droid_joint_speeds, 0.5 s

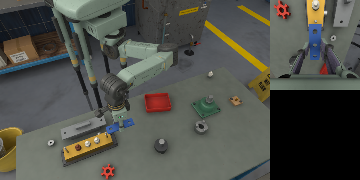R joints -14 106 74 97 71 103 24, 616 -299 977, 0 -1 -100, -93 36 0, 33. Torso joints 597. Base. Camera 958 -509 1670, -48 43 -77, 68 73 -2

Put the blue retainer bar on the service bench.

[-0.29, -0.12, 0.25, 0.28, 0.13, -0.29, 0.11, 0.78, -0.001, 0.000, 0.000, 0.000]
